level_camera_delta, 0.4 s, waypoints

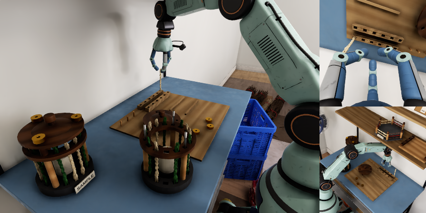R 6 270 907, -7 99 8, -70 1 -72, 23, tips 0 -19 146, 17 10 146, -17 10 146. Base. Camera 1258, 0 47 88, 100 0 0

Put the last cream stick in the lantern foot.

R502505603506471498501t500500500i500500500m500500500 B500500500
